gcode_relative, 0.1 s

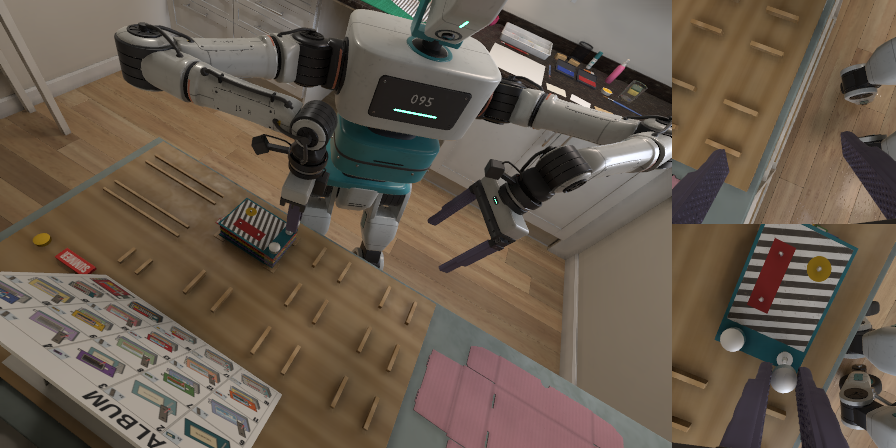R 325 -229 104, 0 0 -100, -97 26 0, 24. L 382 82 163, 0 -34 -94, -100 0 1, 109. Camera 754 -281 684, -59 20 -78, 3 97 23

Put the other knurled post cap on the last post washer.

T1 G91 G1 X-0.7 Y-1.6 Z-6.9 A0.0 B0.0 C0.0 S0.0
